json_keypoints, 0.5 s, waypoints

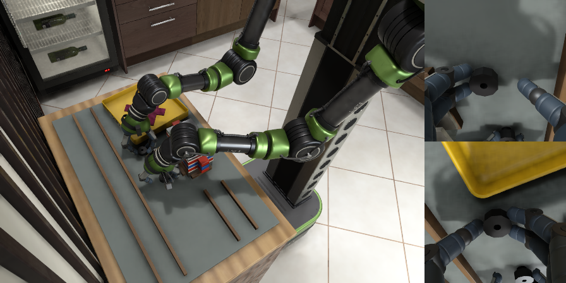R 597 -169 885, 3 17 -99, -99 17 0, 25, tips 0 -21 145, 12 21 146, -12 21 146. L 593 -38 883, -4 -17 -98, 97 -23 1, 50, tips 0 34 146, 12 -34 147, -12 -33 146. Base. Camera 784 466 1783, -37 -48 -80, -84 54 6
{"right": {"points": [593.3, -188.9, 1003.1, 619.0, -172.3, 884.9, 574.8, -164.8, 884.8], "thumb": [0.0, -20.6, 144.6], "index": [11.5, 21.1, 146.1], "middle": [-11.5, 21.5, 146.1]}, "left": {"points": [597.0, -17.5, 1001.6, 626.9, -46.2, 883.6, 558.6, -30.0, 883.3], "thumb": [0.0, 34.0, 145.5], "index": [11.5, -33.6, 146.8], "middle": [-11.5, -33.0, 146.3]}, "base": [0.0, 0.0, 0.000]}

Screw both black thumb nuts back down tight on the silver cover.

{"right": {"points": [594.0, -188.2, 1003.3, 610.5, -170.7, 884.9, 583.5, -166.4, 884.9], "thumb": [0.0, -5.8, 139.4], "index": [11.5, 8.9, 142.5], "middle": [-11.5, 9.2, 142.5]}, "left": {"points": [597.5, -18.0, 1001.7, 612.8, -42.6, 883.5, 572.7, -33.6, 883.5], "thumb": [0.0, 15.2, 143.6], "index": [11.5, -17.2, 144.9], "middle": [-11.5, -16.7, 145.4]}, "base": [-0.6, 0.3, 0.000]}
